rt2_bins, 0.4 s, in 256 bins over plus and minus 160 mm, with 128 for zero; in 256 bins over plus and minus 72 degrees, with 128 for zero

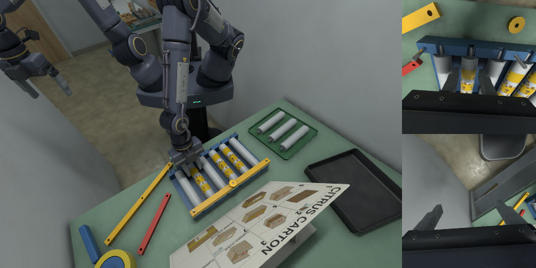R 342 -392 1129, 0 0 -100, 0 100 0, 110. L 491 47 853, 21 15 -97, -55 83 1, 39. Base. Camera 810 135 1454, -63 -8 -78, -1 100 -9

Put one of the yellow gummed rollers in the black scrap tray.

0 128 128 128 128 128 128 0 128 128 118 128 128 128 165 128 128 128
